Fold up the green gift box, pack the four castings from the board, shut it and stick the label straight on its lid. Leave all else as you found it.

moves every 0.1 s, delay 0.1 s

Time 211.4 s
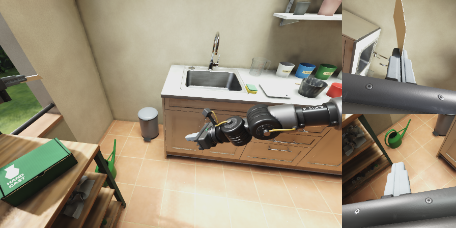C539 R518618358437564544557499582000e615544311 L364558380519518596485403521000e341553251 E503539

B570500501
R500499499 B569500500
B567500500
B562500500
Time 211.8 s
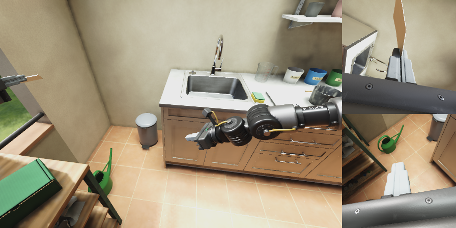C539 R518618358437564544557499582000e615544311 L364558380519518596485403521000e341553251 E503539

B560500500
L500499498 B555500500
B549500500
B543500500
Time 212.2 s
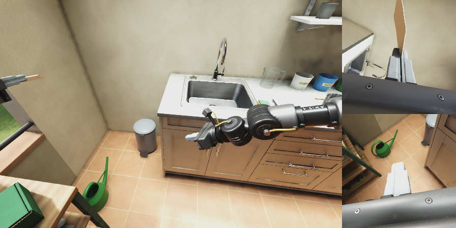C539 R517618358437564544557500582000e615543311 L364558379519518596485403521000e341553250 E503539

B537500500
B531500500
B523500500
B516500500
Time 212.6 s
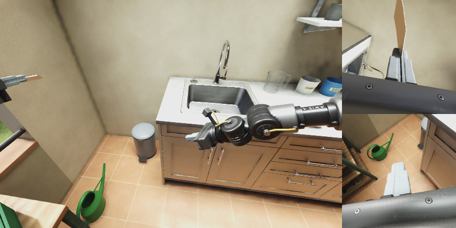C539 R517618358437564544557500582000e615543311 L364559379519518596485403521000e341553250 E503539

B509500501
B502500503
B499500508
B499500516
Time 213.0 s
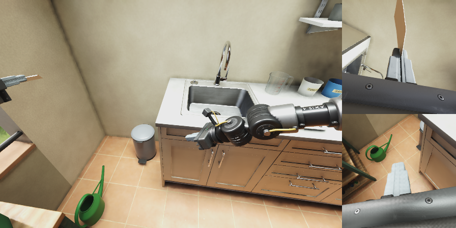C539 R517618358437564544557500582000e615543311 L364559379519518596485403521000e341553250 E503539

B500500525
L498501500 B500500534
R498501501 B500500542
B500500549
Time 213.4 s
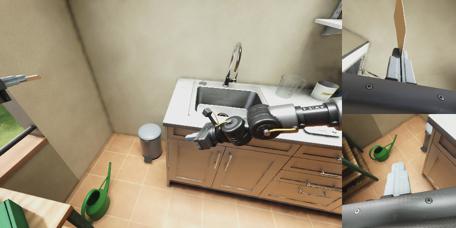C539 R517618358437564544557500582000e615543311 L364558379519518596485403521000e341553250 E503539

L499499498 B500500555
B500500561
L499500499 B500500567
R499500500 B500500571
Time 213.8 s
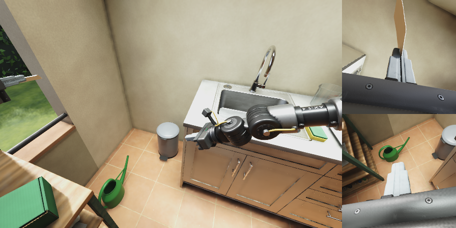C539 R517618358437564544557499582000e612544314 L364558379519518596485403521000e340553246 E503539

B500500575
R499499499 B500500579
B500500581
L500499499 B500500582
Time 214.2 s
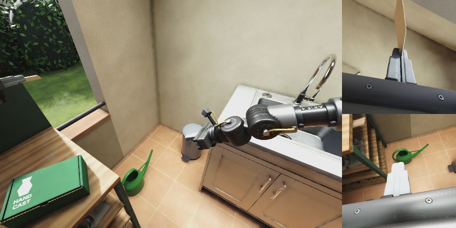C539 R517618358437564544557500582000e614544311 L364558379519518596485403521000e341553250 E503539

B500500583
B500500582
B500500581
B500500579
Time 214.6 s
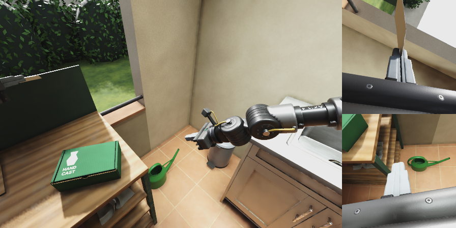C539 R517618358437564544557500582000e614544311 L364558379519518596485403521000e341553250 E503539

B500500575
B500500572
B500500566
B500500560
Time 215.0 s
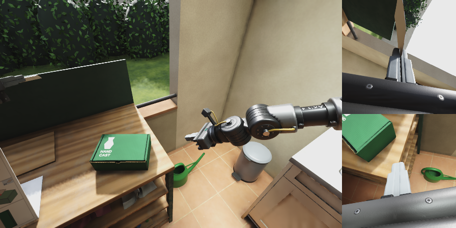C539 R517618358437564544557499582000e615544311 L364558379519518596485403521000e341553250 E503539

R501500500 B500500554
L502499500 B500500548
B500500539
L502500501 B500500531
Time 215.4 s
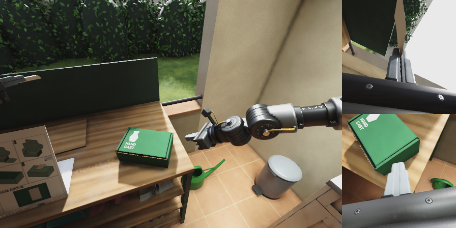C539 R517618358437564544557499582000e615544312 L364558379519518596485403521000e341553250 E503539

R502500500 B500500524
L502500501 B500500516
R502500500 L502499501
L502499501
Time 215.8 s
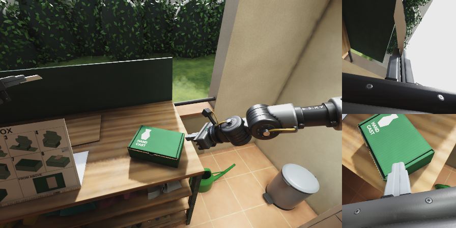C539 R517618358437564544557499582000e615544311 L364558379519518596485403521000e341553250 E503539

hold
hold
hold
hold
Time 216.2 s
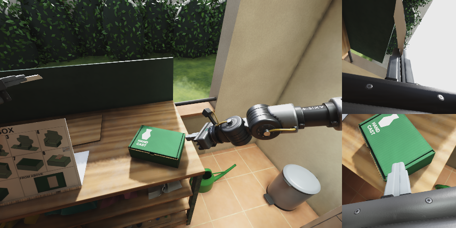C539 R517618358437564544557499582000e615544311 L364558380519518596485403521000e341553251 E503539

L523502497499504500500
L547503494499508500500
L560504492499510500500
L560504492499510500500
